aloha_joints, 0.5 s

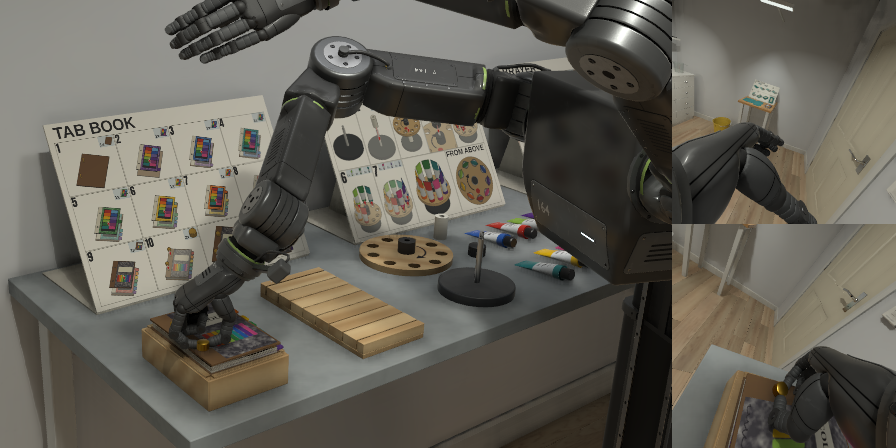R joints 101 17 -122 85 -118 53 -92, 613 -49 60, -2 1 -100, 100 -5 -2, 2, tips 15 27 90, 15 48 91, 5 36 58, -8 34 53, -17 33 48. L joints 135 25 -105 89 -110 69 -38, 627 47 491, 66 -54 -53, -63 -77 0, 81, tips 13 10 103, 18 -89 104, 3 -90 105, -11 -90 102, -24 -88 86. Torso joints 707. Base. Camera 791 1031 643, -29 -89 -35, -95 30 4
[2.350, 0.430, -1.838, 1.555, -1.928, 1.201, -0.668, 1.00, 0.013, 0.010, 0.103, 0.018, -0.089, 0.104, 0.003, -0.090, 0.105, -0.011, -0.090, 0.102, -0.024, -0.088, 0.086, 1.755, 0.295, -2.130, 1.492, -2.059, 0.932, -1.599, 0.03, 0.015, 0.027, 0.090, 0.015, 0.048, 0.091, 0.005, 0.036, 0.058, -0.008, 0.034, 0.053, -0.017, 0.033, 0.048, 0.707, 0.000, 0.000, 0.000]

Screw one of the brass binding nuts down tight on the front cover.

[2.347, 0.430, -1.839, 1.556, -1.931, 1.199, -0.665, 1.00, 0.013, 0.010, 0.103, 0.018, -0.089, 0.104, 0.003, -0.090, 0.105, -0.011, -0.090, 0.102, -0.024, -0.088, 0.086, 1.750, 0.251, -2.131, 1.469, -2.054, 1.032, -1.465, 0.06, 0.015, 0.025, 0.090, 0.015, 0.049, 0.091, 0.005, 0.036, 0.059, -0.008, 0.034, 0.053, -0.018, 0.033, 0.048, 0.709, 0.000, 0.000, 0.001]
